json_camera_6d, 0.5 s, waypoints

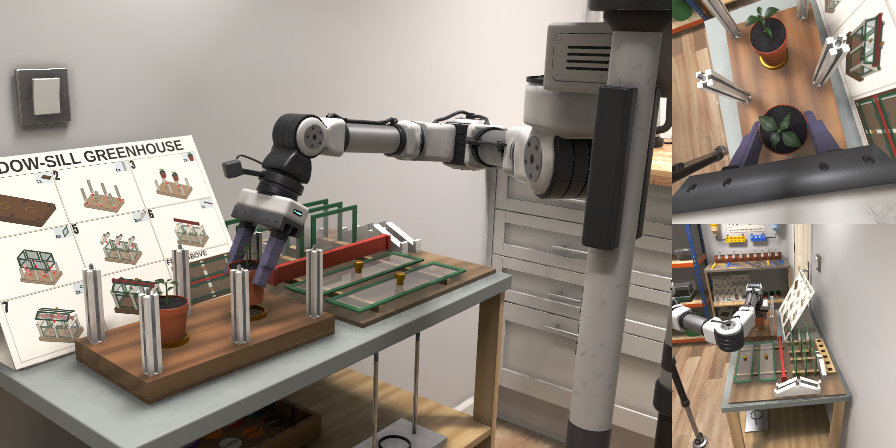R -132 73 1121, -35 93 -13, -71 -17 68, 56. Base. Camera 446, 1 -97 -25
{"arm": {"position": [-0.132, 0.073, 1.121], "rotation": [-0.608, -0.328, -0.723, -0.714, -0.172, 0.678], "gripper": 0.056}, "base": [0.000, 0.000, 0.000]}

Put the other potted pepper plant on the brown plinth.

{"arm": {"position": [-0.132, 0.087, 1.126], "rotation": [-0.608, -0.327, -0.723, -0.714, -0.172, 0.678], "gripper": 0.046}, "base": [0.000, 0.000, -0.001]}
